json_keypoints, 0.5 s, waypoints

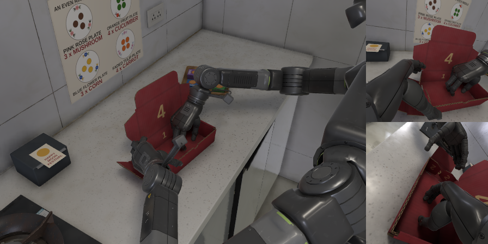R 495 -41 17, 0 -1 -100, 13 99 -1, 38, tips 15 18 124, 24 71 124, 7 71 124, -10 41 64, -22 40 58. L 488 105 88, 14 -77 -62, -98 -3 -19, 96, tips 15 17 120, 21 -111 121, 1 -112 122, -13 -111 119, -28 -109 99. Base. Camera 13 676 777, 45 -65 -62, -82 -57 0
{"right": {"points": [495.1, -39.3, 136.7, 491.6, -69.5, 17.0, 499.2, -11.7, 16.4], "thumb": [14.8, 17.9, 124.0], "index": [23.8, 71.1, 124.4], "middle": [6.6, 71.2, 124.4], "ring": [-9.7, 40.7, 64.2], "little": [-21.7, 39.8, 57.9]}, "left": {"points": [470.9, 197.3, 162.9, 431.0, 103.1, 77.5, 544.8, 106.3, 99.5], "thumb": [15.1, 17.1, 120.3], "index": [21.3, -110.8, 121.5], "middle": [0.8, -112.3, 122.2], "ring": [-12.6, -111.2, 118.8], "little": [-28.2, -108.9, 99.0]}, "base": [0.0, 0.0, 0.000]}

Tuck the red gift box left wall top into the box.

{"right": {"points": [494.3, -41.1, 120.7, 489.8, -72.7, 1.4, 497.6, -14.5, 0.1], "thumb": [14.8, 20.6, 124.1], "index": [23.8, 73.3, 125.2], "middle": [6.6, 73.8, 125.4], "ring": [-9.7, 40.6, 64.6], "little": [-21.5, 39.8, 58.0]}, "left": {"points": [481.6, 211.5, 210.4, 430.7, 133.1, 115.4, 545.5, 126.6, 130.0], "thumb": [15.1, 17.2, 120.3], "index": [21.2, -110.5, 121.4], "middle": [4.3, -111.1, 122.2], "ring": [-12.6, -112.3, 118.8], "little": [-28.4, -109.5, 99.4]}, "base": [-0.3, 0.3, 0.000]}
